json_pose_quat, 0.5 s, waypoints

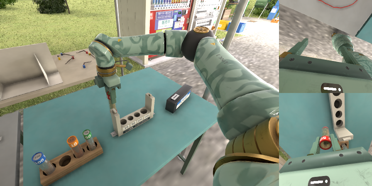R 555 -265 146, 1 1 -100, -99 15 0, 32. L 338 460 323, 0 0 -100, 0 -100 0, 110. Base. Head -44 38. Camera 166 -60 499, 57 -55 -61, -69 -72 0
{"right": {"position": [0.555, -0.265, 0.146], "rotation": [0.005, -0.654, 0.757, 0.002], "gripper": 0.032}, "left": {"position": [0.338, 0.460, 0.323], "rotation": [0.000, 1.000, 0.000, 0.000], "gripper": 0.110}, "base": [0.000, 0.000, 0.000], "head": [-0.762, 0.656]}

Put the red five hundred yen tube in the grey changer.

{"right": {"position": [0.496, -0.365, 0.146], "rotation": [0.005, -0.650, 0.760, 0.002], "gripper": 0.027}, "head": [-0.761, 0.656]}
